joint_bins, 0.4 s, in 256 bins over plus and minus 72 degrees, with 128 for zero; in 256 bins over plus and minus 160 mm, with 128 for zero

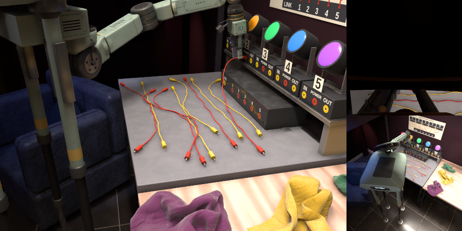R joints -20 105 83 66 -97 -93 -19, 861 -175 159, 17 -8 -98, -49 -87 -1, 12. Torso joints 619. Base. Camera -224 -979 516, 60 67 -44, 75 -66 0

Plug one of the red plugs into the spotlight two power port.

131 128 129 124 129 128 130 1 128 128 128 128
